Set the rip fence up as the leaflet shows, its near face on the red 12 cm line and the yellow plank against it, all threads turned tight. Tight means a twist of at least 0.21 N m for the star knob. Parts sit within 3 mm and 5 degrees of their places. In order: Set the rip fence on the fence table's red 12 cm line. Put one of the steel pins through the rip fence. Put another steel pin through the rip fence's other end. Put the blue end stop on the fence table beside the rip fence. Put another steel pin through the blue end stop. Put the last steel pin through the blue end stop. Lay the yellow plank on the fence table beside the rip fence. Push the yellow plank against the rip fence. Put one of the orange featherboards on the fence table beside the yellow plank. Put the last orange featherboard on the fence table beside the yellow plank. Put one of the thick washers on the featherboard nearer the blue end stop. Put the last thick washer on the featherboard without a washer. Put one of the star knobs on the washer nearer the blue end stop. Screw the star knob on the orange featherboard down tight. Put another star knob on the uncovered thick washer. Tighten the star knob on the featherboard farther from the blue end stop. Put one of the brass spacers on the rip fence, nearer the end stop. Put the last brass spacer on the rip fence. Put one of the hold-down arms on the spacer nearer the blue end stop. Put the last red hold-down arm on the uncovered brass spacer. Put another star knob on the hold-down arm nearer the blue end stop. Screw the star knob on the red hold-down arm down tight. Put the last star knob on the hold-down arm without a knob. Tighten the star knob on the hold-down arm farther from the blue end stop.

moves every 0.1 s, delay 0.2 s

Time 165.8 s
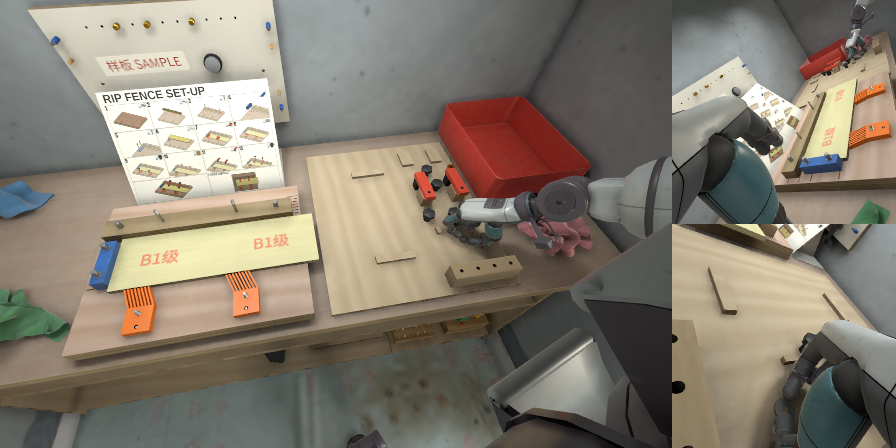C554 R583661357497600501418497557008t525536633i527576635m509553585e668538278 L322604297526594523429534438119t521514652i530370654m506370654e340549177 E473554

hold
R500498500
R500494500m500502498
R499489500
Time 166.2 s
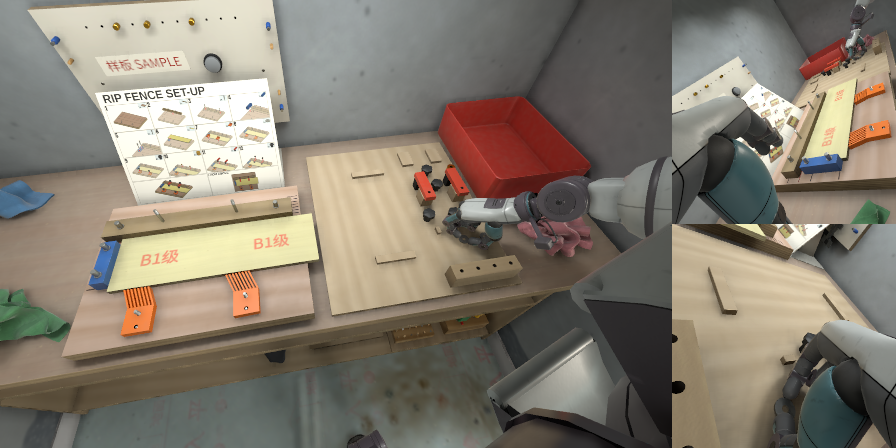C554 R583661357497600501418497557008t525536633i527576635m509554581e668538278 L322604297526594523429534438119t521514652i530370654m506370654e340549177 E473554

R497487500t500503498i500496498
R485486499t500502499i500498499
R466484498500501500500m500500502e498503508
R448485496m500500503e495511518
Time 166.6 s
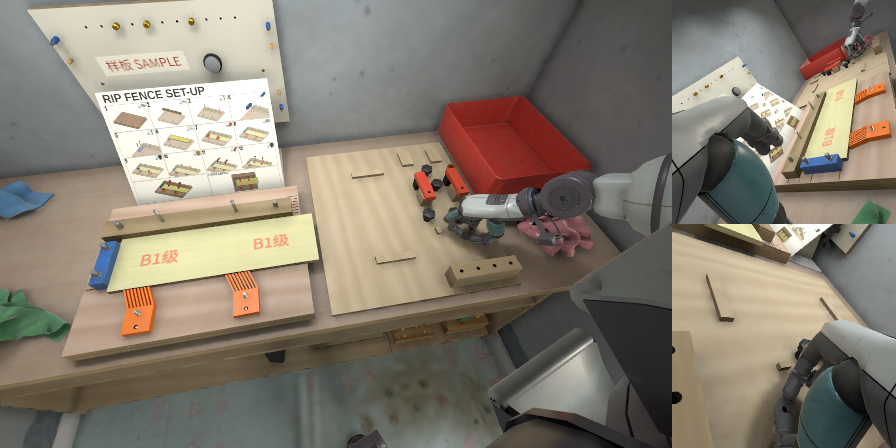C554 R583658357497600501418497557009t524536633i527576635m509555579e668537276 L322603297526594523429534438119t521514652i530370654m506370654e340549177 E473554

R437486495500502500500e492514528
R432488493500502500500t500503499i500497499m500500501e488515538
R432490491500502500500i501496498m500500499
R432490490t501504498m500500498
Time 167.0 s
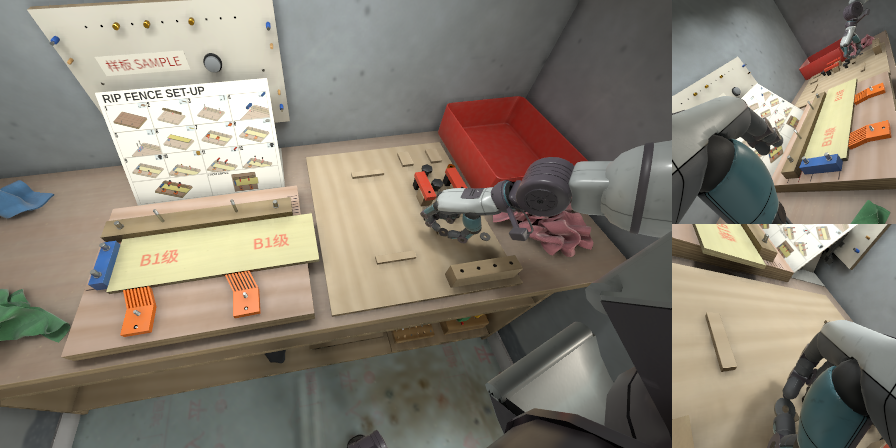C554 R563650355497600501419497558009t524536633i526576635m509555581e666540283 L322603297526594523429534438119t521514652i530370654m506370654e340549177 E473554

R432492488500502500500t501505498i501495498m500500498
R431493487500502500500
R431493486500502501500m500500499
R432493485500502501500t500507497i501493497
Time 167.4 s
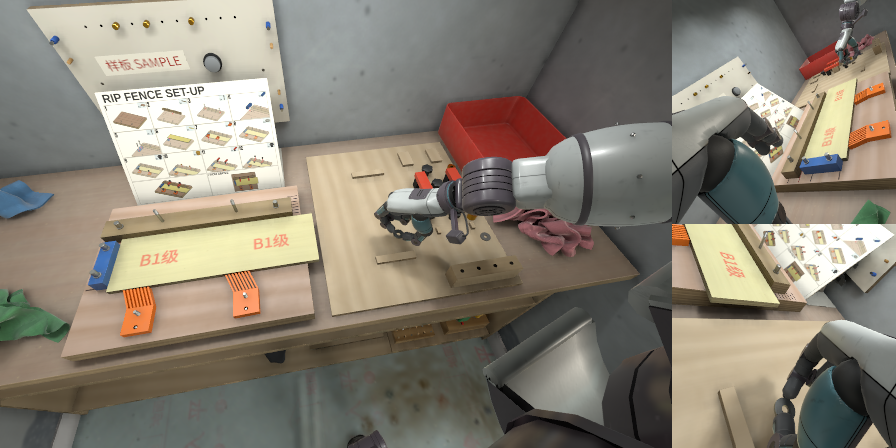C554 R533646350498600501420498560009t525536633i527576635m509556580e656543307 L322603297526594522429534438119t521514652i530370654m506370654e340549177 E473554

R432494484500502501500
R433495483501502500500e434511559
R433495481501502500500e428512554
R432495481e424512548
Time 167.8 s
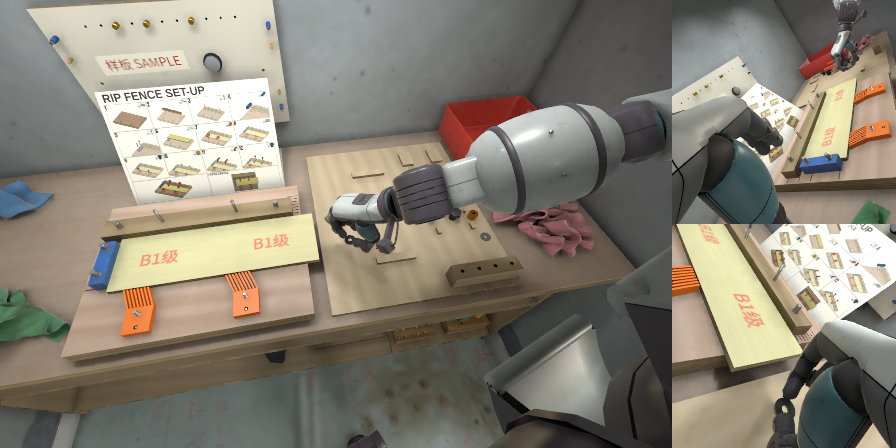C554 R508644345498600500422498562009t525536633i526576635m509556579e634546335 L322603297526594522429534438119t521514652i530370654m506370654e340549176 E473554

R433497479500501500500e422514542
R434496479500502500500e420514534
R434496478500502501500e419514526
R434496477500502501500e418513519
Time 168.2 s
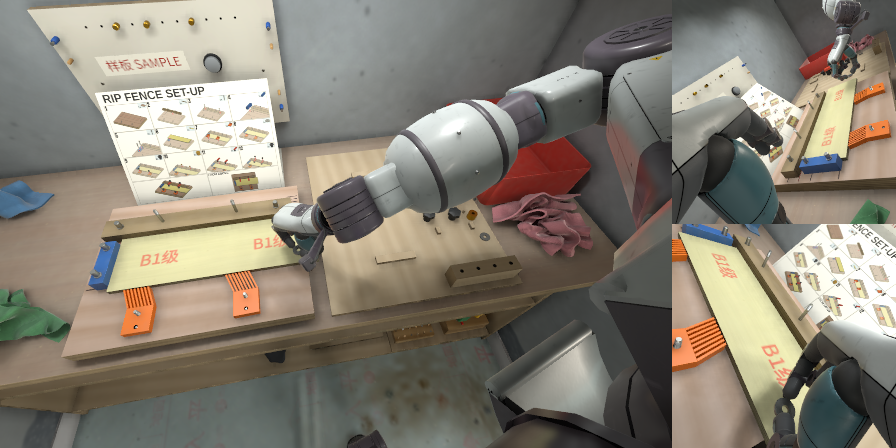C554 R479642337498600501423498564009t525536633i526576635m509555579e600552356 L322604297526594522429534438119t521514652i530370654m506370654e340549177 E473554

R435498475e418514513
R435498475501501500500e419513506
R436499474501502500500e421513500
R436499473e423512494
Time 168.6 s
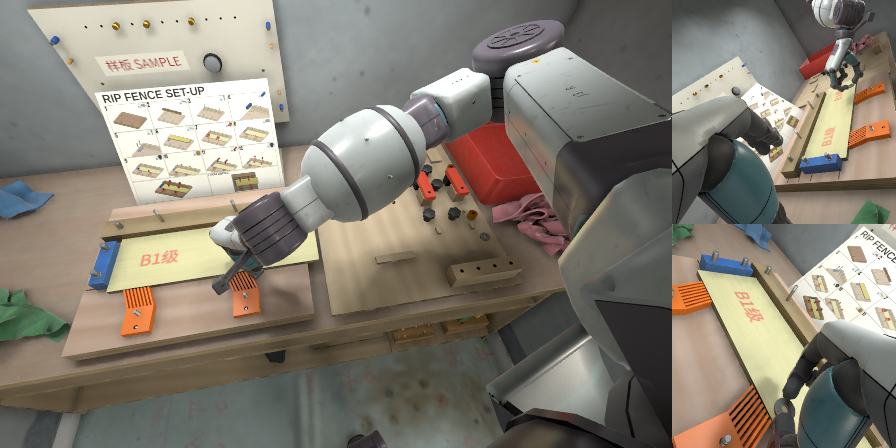C554 R447640326498600501426498567009t525536633i526576635m509555579e565557365 L322603297526594522429534438119t521514652i530370654m506370654e340549177 E473554

R437502472500501501500e426513489
R440503472500502501500e431513485
R444504473e438512482
R455507477501501501500e451511482
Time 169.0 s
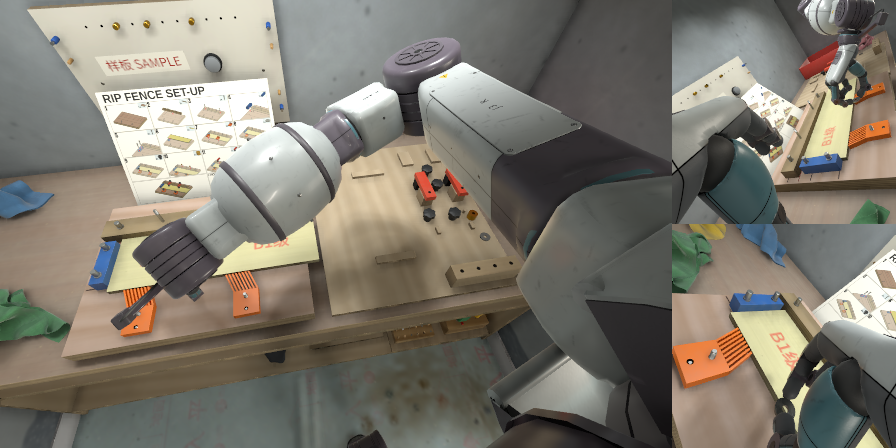C554 R419641314498600501427498568009t525536633i526576635m509555579e531562363 L322603297526594522429534438119t521514652i530370654m506370654e340549177 E473554

R469509484e467511485
R483509491e482509491
R494507497500500501500
R500504500t500506498
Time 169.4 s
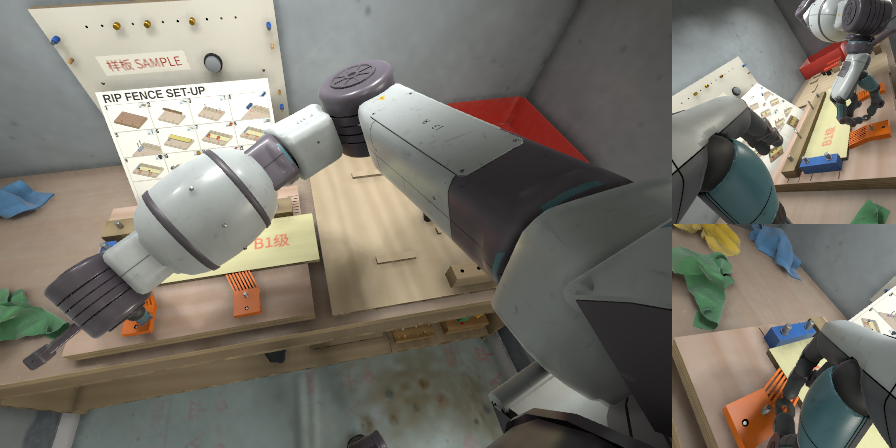C554 R399643305498600502429498570009t525536633i526576635m509555579e509567356 L322603297526594523430534438119t521514652i530370654m506370654e341549177 E473554

Rt500504499i501495499
Rt500503499i501496499m500500501
R500501500m500500502
Rm500500503
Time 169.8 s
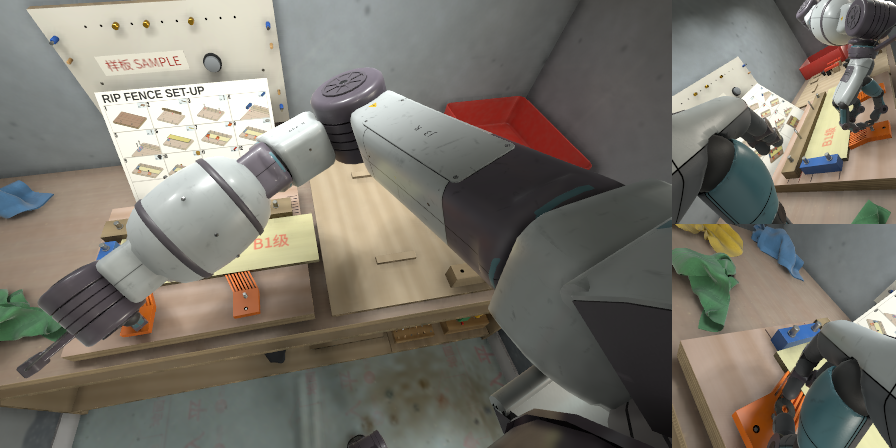C554 R397645303498600502429497570009t525536634i527575636m509555579e507569355 L322603297526594523429534438119t521514652i530370654m506370654e340549176 E473554

hold
hold
R500502500501500500500
R500504500502501500500
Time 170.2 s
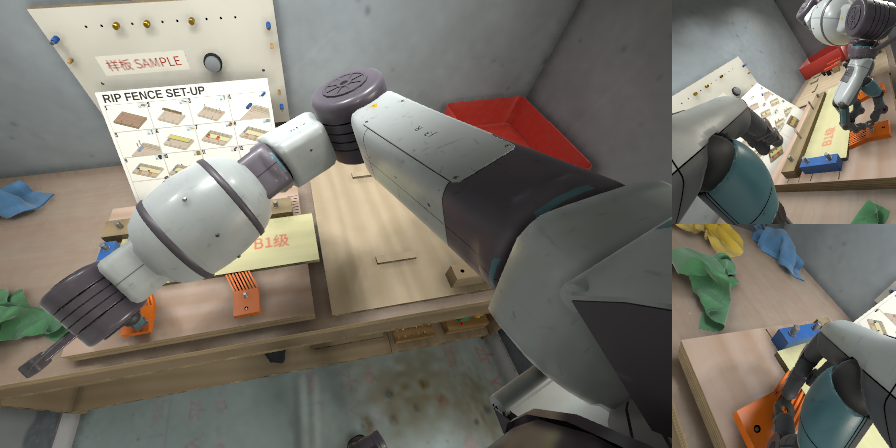C554 R397645304497600502429497570009t525536634i527575636m509555582e508569355 L322603297526594523430534438119t521514652i530370654m506370654e340549177 E473554

R500505500
R500505500
R500505500
R500504500
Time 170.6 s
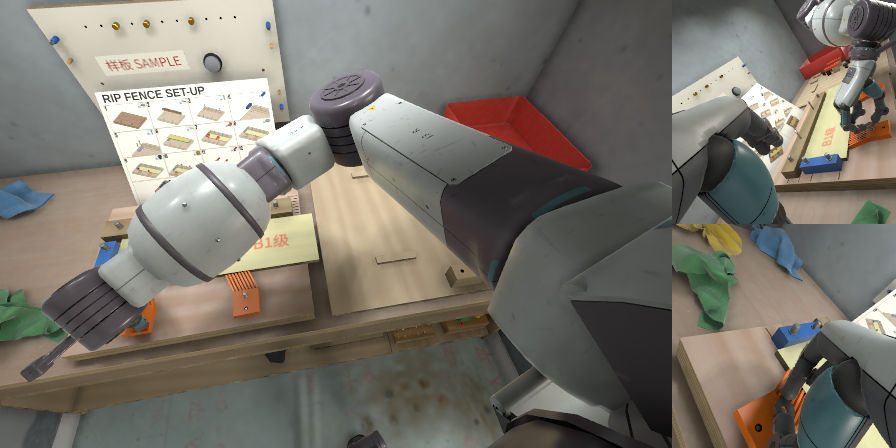C554 R397646304497600503429496570009t525536634i527575636m509555582e507570354 L322603297526594523429534438119t521514652i530370654m506370654e340549177 E473554

R500504500
R500505500
R500505500
R500504500
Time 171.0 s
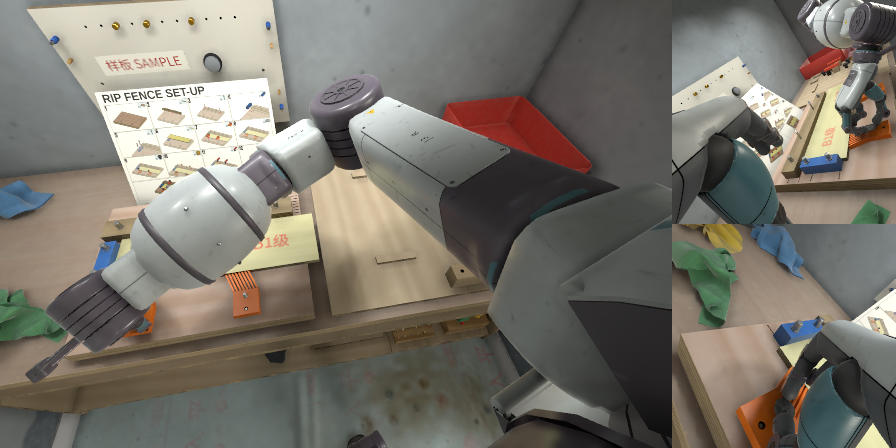C554 R397649303497600503429496570009t525536634i527575636m509556582e507571354 L322603297526594523429534438119t521514652i530370654m506370654e340549177 E473554

R500503500
hold
R500500500t500504499i500495498
Rm500500499
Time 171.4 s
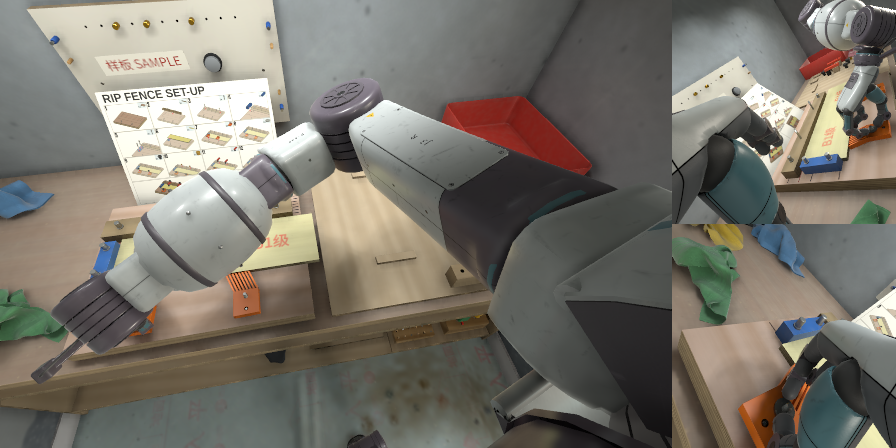C554 R397650304497600503429496570009t525536634i527575636m509556582e507572354 L322603297526594523429534438119t521514652i530370654m506370654e340549177 E473554

hold
Rm500500498
hold
hold
Rt500503499i501497499
